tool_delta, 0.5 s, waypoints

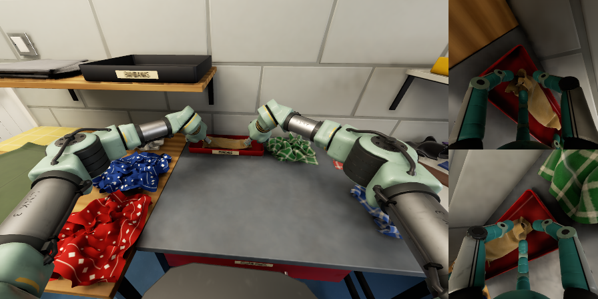R 131 389 647, -8 76 65, 18 65 -74, 39, tips 0 -27 147, 23 14 147, -24 14 147. L -108 389 668, 6 67 74, 10 -74 67, 38, tips 0 27 147, 24 -13 147, -24 -14 147. Base. Head 6 34. Camera 1231, 0 57 82, 100 0 0

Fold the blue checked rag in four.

R491522450499500500502t500499500i500500500m499501500 L505484449495500500502t500501500i501499500m500500500 B500500500 E501500
